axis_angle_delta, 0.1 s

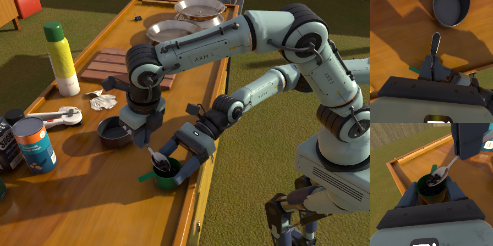R 123 607 942, -10 94 -32, 99 11 0, 68. L 192 634 1005, 20 1 -98, 23 -97 4, 10. Camera -310 893 1531, 60 -47 -65, -61 -79 0

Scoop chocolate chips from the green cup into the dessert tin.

right position: 0.0 0.0 0.0; rotation: 0.28 0.53 -0.80 0.1; gripper: 6.5
left position: 0.1 -0.1 0.0; rotation: -0.31 0.95 0.00 1.1; gripper: 0.7
